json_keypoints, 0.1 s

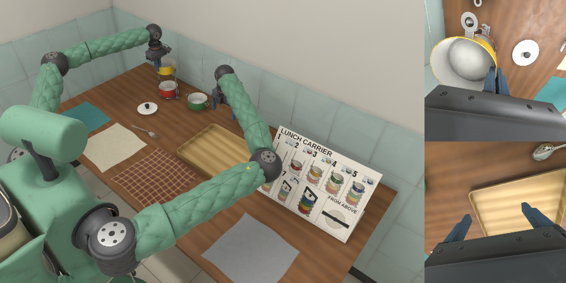R 878 40 949, 0 0 -100, 0 -100 0, 110. L 914 545 976, 0 -1 -100, -100 -1 0, 4. Base. Camera -102 -771 1931, 55 49 -68, 67 -75 -1
{"right": {"points": [878.3, 40.8, 1068.5, 878.2, 105.5, 948.4, 878.1, -24.5, 948.7]}, "left": {"points": [913.3, 546.2, 1095.8, 901.9, 544.8, 975.7, 925.9, 545.1, 975.8]}, "base": [0.0, 0.0, 0.000]}

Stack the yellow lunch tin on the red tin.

{"right": {"points": [878.3, 41.0, 1068.6, 878.1, 105.7, 948.4, 878.0, -24.3, 948.7]}, "left": {"points": [913.7, 546.5, 1090.6, 904.5, 545.2, 970.6, 924.5, 545.4, 970.7]}}
